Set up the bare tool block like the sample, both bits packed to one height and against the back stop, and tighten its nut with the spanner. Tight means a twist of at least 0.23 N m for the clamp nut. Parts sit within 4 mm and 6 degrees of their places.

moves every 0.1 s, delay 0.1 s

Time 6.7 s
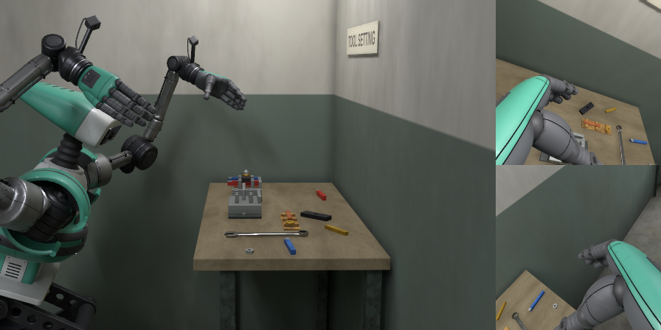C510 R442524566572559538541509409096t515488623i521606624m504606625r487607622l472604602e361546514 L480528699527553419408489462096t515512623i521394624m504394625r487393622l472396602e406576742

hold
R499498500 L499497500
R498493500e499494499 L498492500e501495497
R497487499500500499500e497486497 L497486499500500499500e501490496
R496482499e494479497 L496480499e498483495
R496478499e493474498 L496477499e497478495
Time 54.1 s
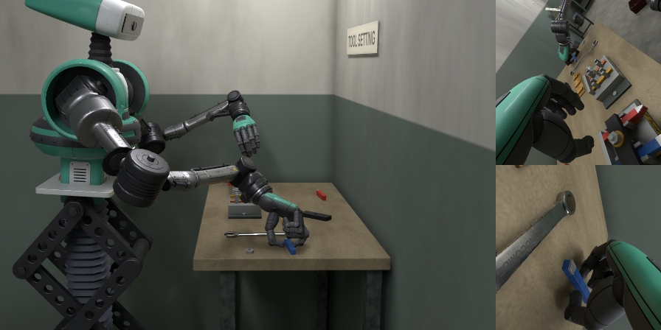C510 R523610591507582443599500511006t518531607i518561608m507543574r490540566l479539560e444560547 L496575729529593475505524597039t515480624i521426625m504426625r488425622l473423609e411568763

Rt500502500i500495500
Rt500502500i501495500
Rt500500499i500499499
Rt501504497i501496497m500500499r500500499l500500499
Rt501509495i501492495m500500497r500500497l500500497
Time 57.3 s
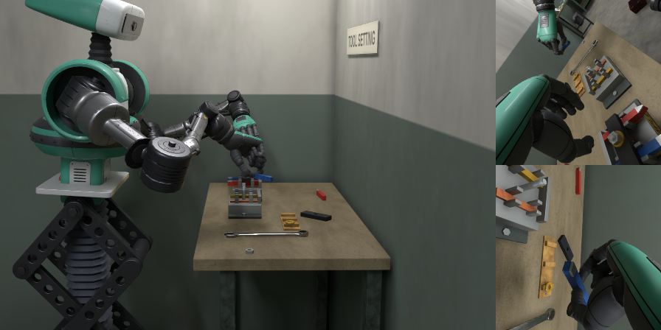C510 R503577646549582470552500585002t517534606i518557608m507545562r490543556l478542551e458555560 L496575729529593475505524597039t515480624i521426625m504426625r488425622l473423609e411568763

R482504549500481500500e513505526
R482507549501481500500e511506526
R482511548501481500500e508507525
R483515546501481500500
R485521540501482500500
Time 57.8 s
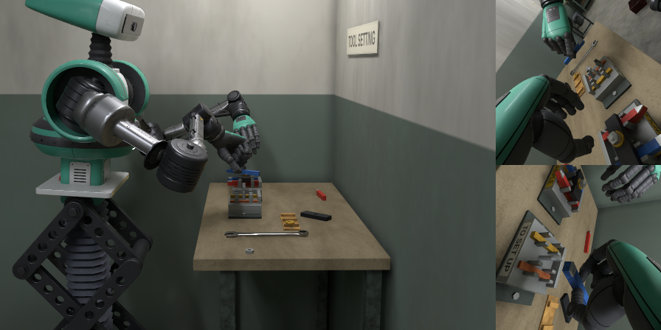C510 R493581673557582488520501598002t517534606i518557608m507545562r490543556l478542551e463558574 L496575729529593475505524597039t515480624i521426625m504426625r488425622l473423609e411568763

R488526532501483501500
R492525520500488500500
R497520509500493500500
R499511502
hold
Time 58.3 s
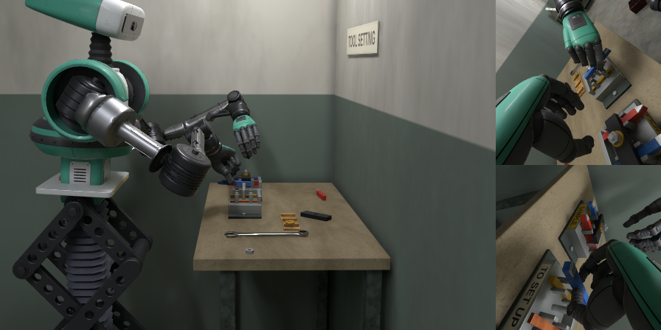C510 R488592686558582501498501600002t517534606i518557608m507545562r490543556l478542551e463562578 L496575729529593475505524597039t515480624i521426625m504426625r488425622l473423609e411568763

R500500499501500500500
hold
hold
R498501501500499499500
R496502502500498498500
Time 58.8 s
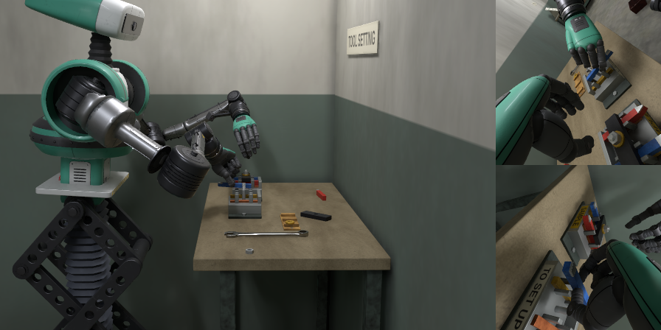C510 R488593686558582502497500600002t517534606i518557608m507545562r490543556l478542551e462562578 L496575729529593475505524597039t515480624i521426625m504426625r488425622l473423609e411568763

hold
R499500501
hold
hold
R500501499
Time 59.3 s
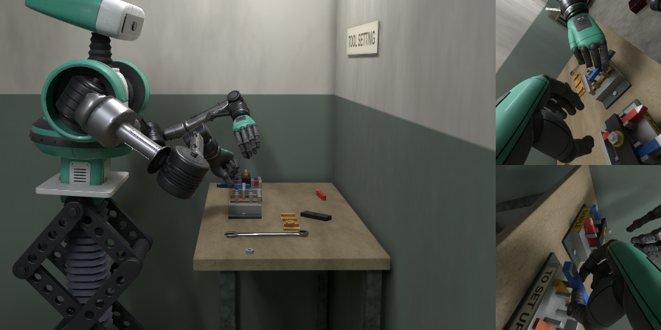C510 R487593687559581503496500600002t517534606i518557608m507545562r490543556l478542551e462563578 L496575729529593475505524597039t515480624i521426625m504426625r488425622l473423609e411568763

R500503499
R500505500t502512494i503487491
R500504500
R500502500
hold
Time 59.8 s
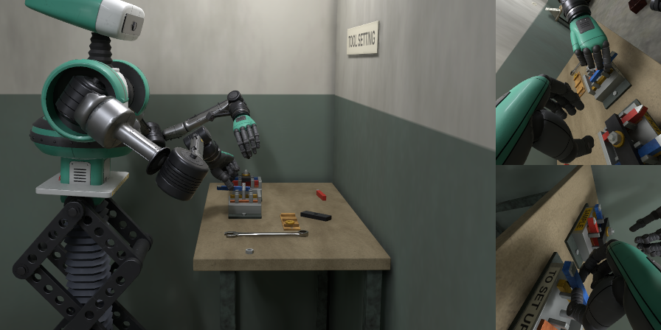C510 R488595687559581503496500600002t518534606i518557608m507545562r490543556l478542551e461563578 L496575729529593475505524597039t515480624i521426625m504426625r488425622l473423609e411568763

hold
hold
R499503499500499500500
R499506499
R500507499500499500500
R500506500500499500500
